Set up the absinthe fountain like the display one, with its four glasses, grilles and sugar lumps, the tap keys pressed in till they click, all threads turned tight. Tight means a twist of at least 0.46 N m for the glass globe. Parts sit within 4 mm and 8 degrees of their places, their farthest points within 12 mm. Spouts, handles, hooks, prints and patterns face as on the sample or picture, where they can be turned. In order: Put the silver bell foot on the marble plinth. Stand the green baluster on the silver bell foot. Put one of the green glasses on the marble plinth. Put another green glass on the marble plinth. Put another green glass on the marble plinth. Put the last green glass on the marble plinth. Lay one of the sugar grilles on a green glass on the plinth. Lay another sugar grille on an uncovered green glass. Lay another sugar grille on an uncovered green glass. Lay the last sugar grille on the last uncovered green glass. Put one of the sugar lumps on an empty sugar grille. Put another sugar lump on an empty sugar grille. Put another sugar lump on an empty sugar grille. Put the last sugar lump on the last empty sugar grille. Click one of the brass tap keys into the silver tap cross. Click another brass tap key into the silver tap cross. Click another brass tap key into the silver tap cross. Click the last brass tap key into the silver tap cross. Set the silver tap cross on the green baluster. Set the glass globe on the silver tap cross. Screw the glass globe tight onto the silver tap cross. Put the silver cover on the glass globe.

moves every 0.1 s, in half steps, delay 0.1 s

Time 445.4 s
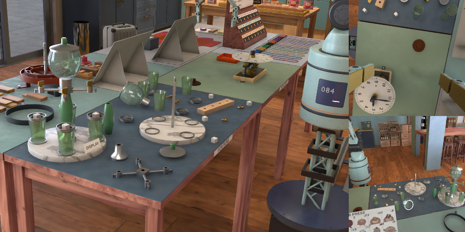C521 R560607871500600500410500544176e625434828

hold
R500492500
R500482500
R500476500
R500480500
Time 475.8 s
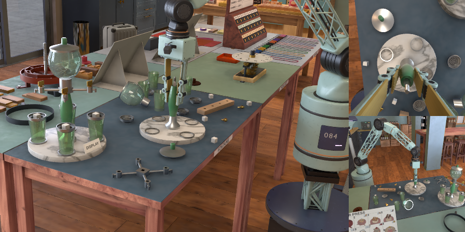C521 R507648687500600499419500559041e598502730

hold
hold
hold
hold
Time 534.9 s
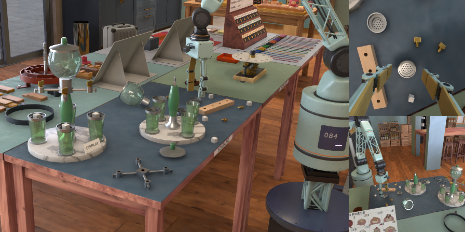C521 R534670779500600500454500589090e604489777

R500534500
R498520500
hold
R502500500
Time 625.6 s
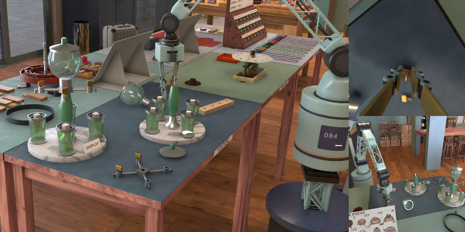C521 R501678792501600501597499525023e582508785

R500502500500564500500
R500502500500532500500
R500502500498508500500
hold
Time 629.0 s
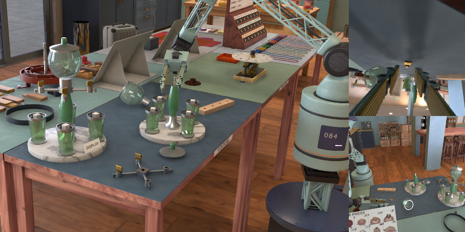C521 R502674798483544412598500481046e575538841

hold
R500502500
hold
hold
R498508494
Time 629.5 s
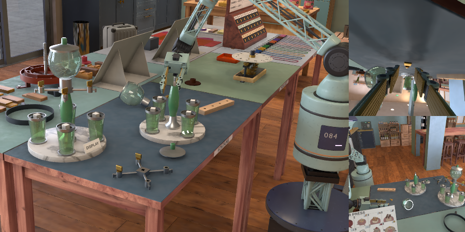C521 R502675798482541411598500481046e574541842

R497514490498500500500
R497518490
R498514496
R500508498
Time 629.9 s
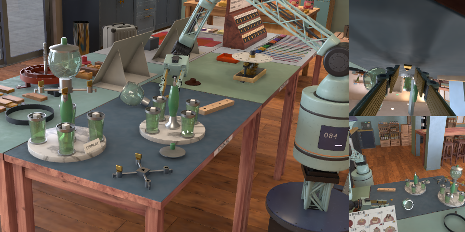C521 R502678796483541410598500481046e572544842

hold
hold
hold
R500500500500500500473
hold
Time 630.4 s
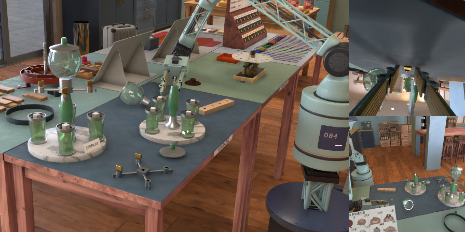C521 R502678796483541410598500481046e572544842

hold
hold
hold
hold
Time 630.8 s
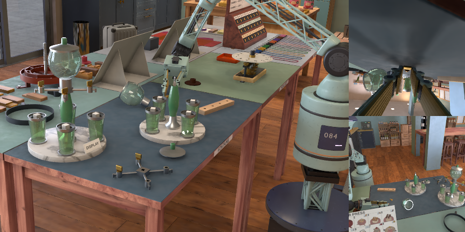C521 R502678796483541410598500481023e572544842

R500500500500500500495
hold
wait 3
R500486500
R502468498502500502500
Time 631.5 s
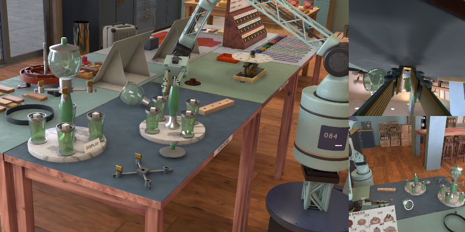C521 R502678796483541410598500481023e572543842

R507446492504500504500
R511432483506498506500
R523422464507494511500
R532420444509490515500
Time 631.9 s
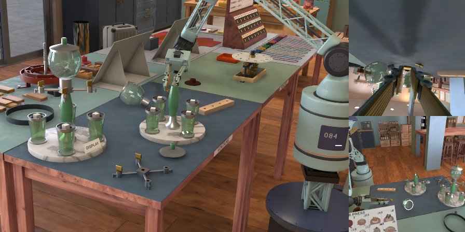C521 R503666793481543412598504481023e579529836

R540428429510488521500
R542438421512486523500
R543450417516482525500
R538458419518480527500
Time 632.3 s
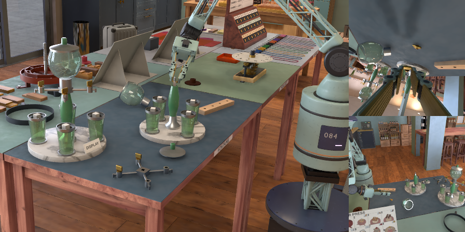C521 R511653780480547414597519488023e586515826

R534466418516480527500
R532470418516480527500
R528474418516478527500
R526476418516478527500
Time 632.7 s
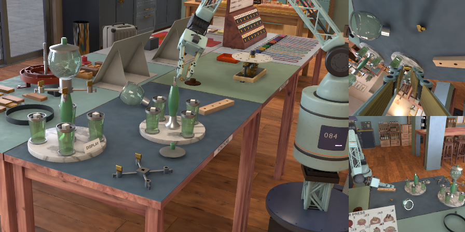C521 R519645761481554418591542506023e597499807

R524482420516478527500
R524484422514478527500
R520486421514476525500
R518488421514476525500
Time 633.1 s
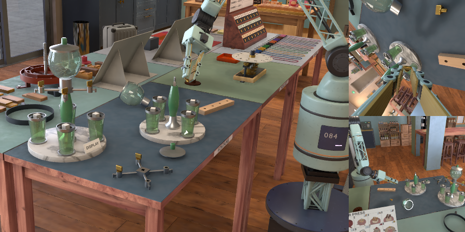C521 R524641744482560422578557526023e603491794

R516490421514476525500
R516492423512476527500
R514492423512476527500
R512494423512476527500
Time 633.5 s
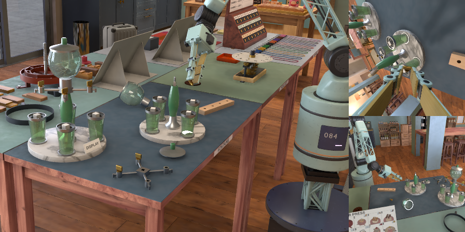C521 R527639729484564425562566543023e607487785

R510496423512476525500
R508496424512476525500
R506496424512476527500
R504498422510476527500
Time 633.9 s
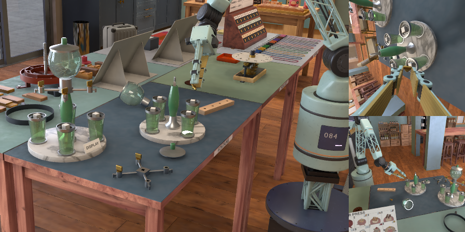C521 R530638710484569429536571561023e612484771

R502500422510476527500
R502502424510474525500
R500502424510474525500
R498504422510476527500
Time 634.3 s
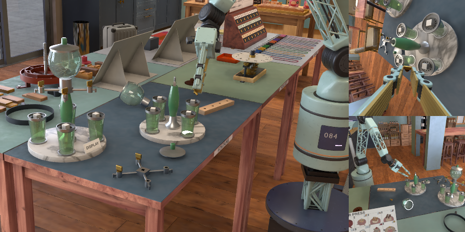C521 R530639694484572432510569571023e614484761

R496504421510476527500
R494506421510476527500
R492508421510474527500
R492508419510474527500
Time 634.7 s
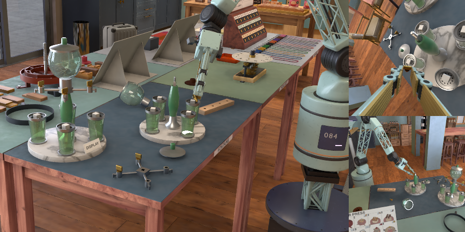C521 R529640679483574435487563576023e614484753

R490508421508476527500
R486510419508476529500
R484514421510476529500
R482514418510478529500
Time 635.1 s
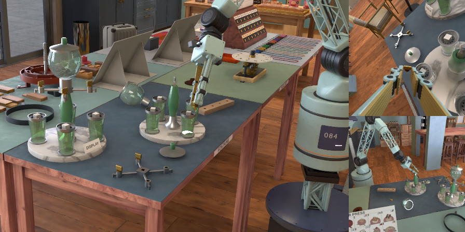C521 R527642662481576438461552576023e614487742

R480516420510478527500
R478516418510476529500
R474520418510476529500
R472522418510478529500
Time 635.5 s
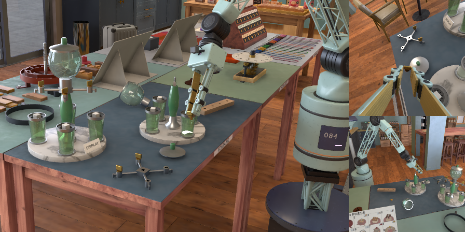C521 R523646643477577441436533569023e611493728

R468524417512478529500
R467528413512478529500
R463534409510480527500
R457538406508484525500
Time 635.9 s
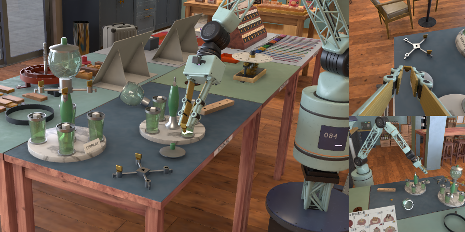C521 R517651627472578444422516560023e608499718

R455546410505488518500
R456552418501490514500
R461552437499494508500
R471546458498498504500
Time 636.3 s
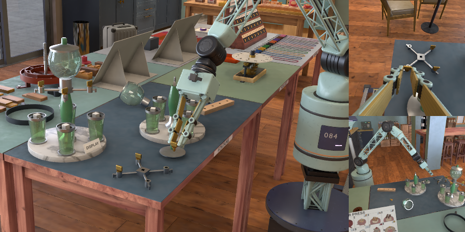C521 R509661609468577445414502552023e602511704

R483528481
R490514493
hold
R498504502
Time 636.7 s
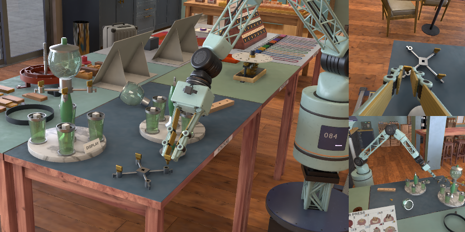C521 R505668602468576444414501551023e598518700

hold
hold
R498508504
R496514504500498500500
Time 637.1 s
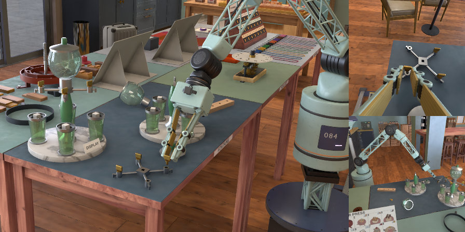C521 R505668603468576444414501551023e598519700

R496518504
R498514502
R500512500
R500514500
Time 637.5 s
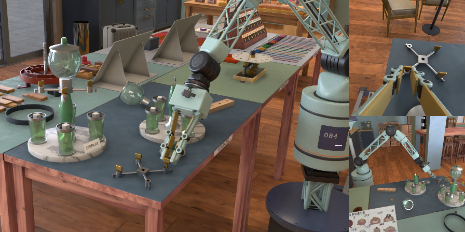C521 R504672603468576444413501550023e596521699

R500514500
R500516500
R502514500
R502516500
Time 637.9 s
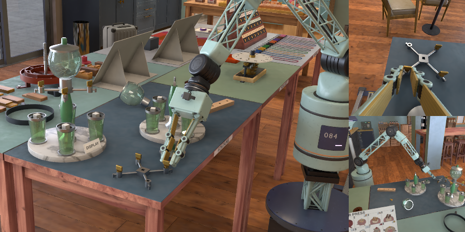C521 R504673603468576443413501550023e595522699

R502516500
hold
hold
R500506500
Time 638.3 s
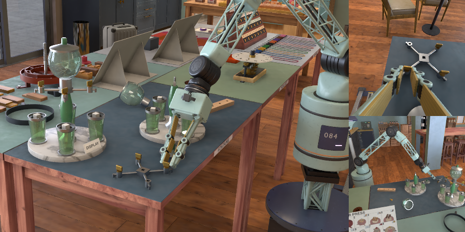C521 R504674603468576443414501550023e595522698

R500502500502500498510
R502502500502500500509
R502502500500500500500
R500500500
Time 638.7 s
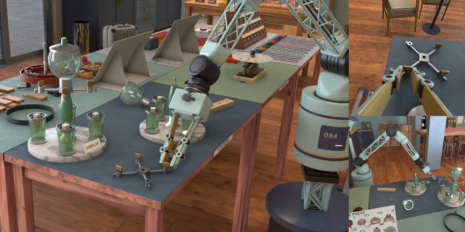C521 R504675603468576444413501550033e595522698

hold
hold
R505480508
R512458521
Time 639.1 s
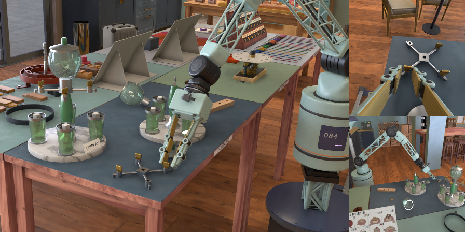C521 R504675603468576444414501550032e595522698

R525434538
R534428553
R547430568502502496500
R552438576505502492500
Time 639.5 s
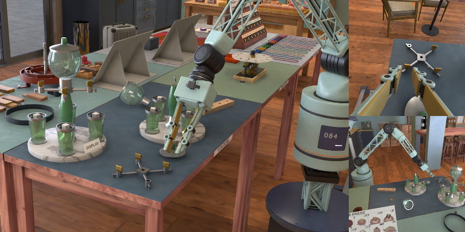C521 R509663610467576443414500551032e601512705

R554448582509504491500
R553456590511506489503
R553464592511506487500
R549470596511506485504
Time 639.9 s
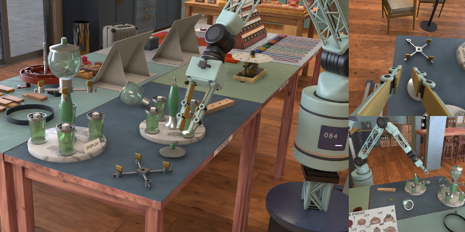C521 R519651627469579447416502554032e612497717

R546474600513508485500
R544478604513508485500
R540482605513508485500
R534486609513508485500
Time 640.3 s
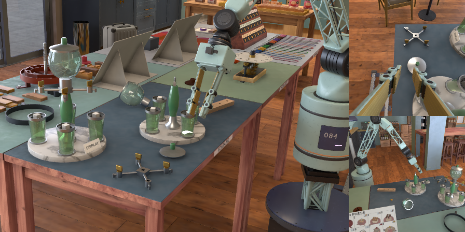C521 R530643651473585455420506559036e623485732

R530488609513508485500
R523490612515508485503
R519494614515508485500
R513496613515510487504
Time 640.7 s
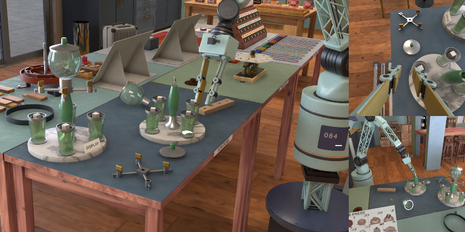C521 R536640673479590463424509564038e628479742

R507498613515510487500
R503500615515510487500
R497504614515510487500
R491506614517510487503
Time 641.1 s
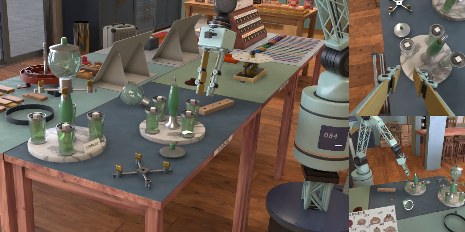C521 R537640694483594470429509570040e630477749

R485508613517510489500
R481512613517510489500
R477516613517510489500
R471518610517510489500
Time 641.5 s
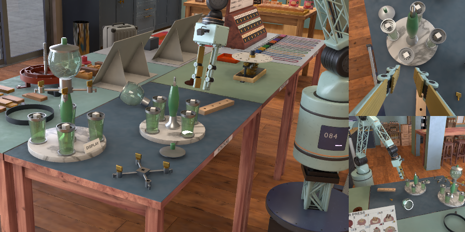C521 R534641720489597480435509576043e625478759

R466520608517510491500
R460524607517510491500
R456528603517510491500
R454532601517510493500
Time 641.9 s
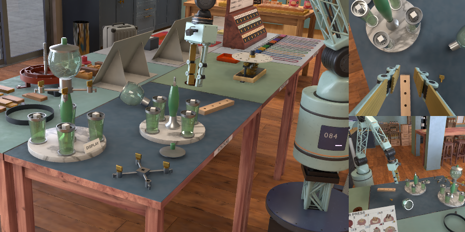C521 R528645740494599487440507580043e618481763

R451538594516510495500
R445544592514508495500
R445554584512506497500
R448560576510504499500
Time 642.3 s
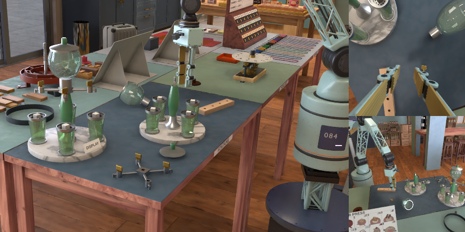C521 R516654762500600496446503584043e602491771

R462560553
R473556532
R487536515
R493520508
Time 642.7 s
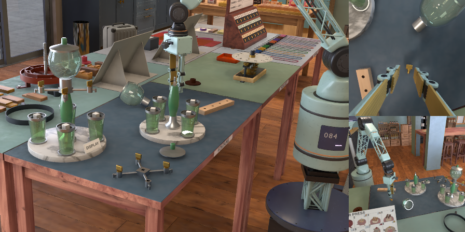C521 R510664771502600499447502585043e593498774

R500506502
hold
hold
R500500500
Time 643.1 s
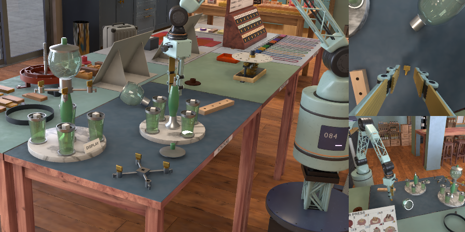C521 R509667772500600500447500585043e592499773

R500504500
R500518500
R500534500
R500542500500502500500
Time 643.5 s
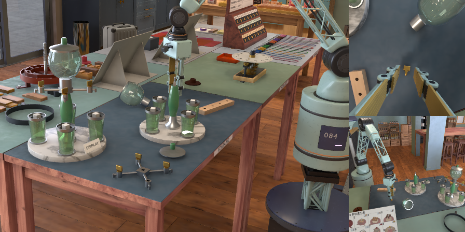C521 R509668772500600500447500585043e591499773

R500540500
R502532500
R500526500
R500514500
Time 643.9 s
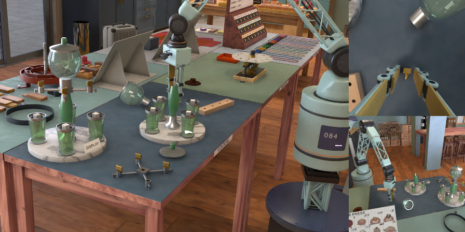C521 R509677772500600500448500585043e587503773

hold
hold
hold
R500500500500500500490
R500500500500500500490
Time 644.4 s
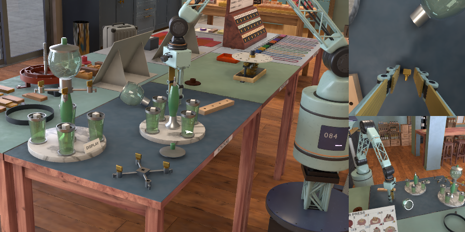C521 R509678772500600500448500585043e586504773

R500500500500500500490
R500500500500500500480
hold
hold
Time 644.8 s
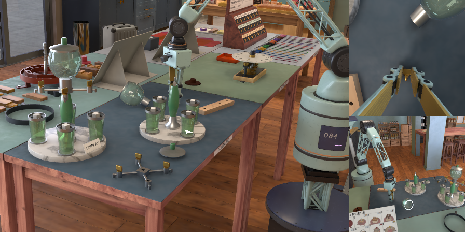C521 R509678772500600500448500585023e586504773

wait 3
R500496500500496500500
R500496500500468500500
R500498500500438500500
R500502500500444500500
